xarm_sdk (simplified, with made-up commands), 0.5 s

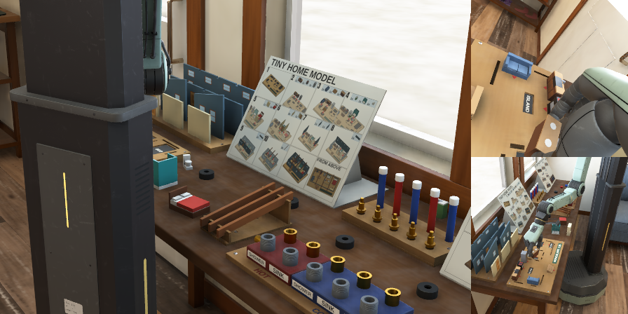R 493 404 71, 2 2 -100, 72 69 3, 27, tips 20 25 148, 20 87 150, 8 54 76, -13 51 68. Base. Camera -1121 -893 721, 81 46 -36, 50 -87 2
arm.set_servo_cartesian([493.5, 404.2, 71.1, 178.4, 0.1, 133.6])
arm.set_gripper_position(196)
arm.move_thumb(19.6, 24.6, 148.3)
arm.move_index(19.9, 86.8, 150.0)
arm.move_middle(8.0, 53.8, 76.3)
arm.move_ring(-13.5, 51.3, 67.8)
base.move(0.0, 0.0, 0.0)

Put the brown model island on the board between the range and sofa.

arm.set_servo_cartesian([525.1, 477.1, 57.5, 178.0, -0.5, 152.8])
arm.set_gripper_position(86)
arm.move_thumb(20.4, 33.7, 146.9)
arm.move_index(21.0, 77.3, 148.6)
arm.move_ring(-13.5, 51.3, 67.7)
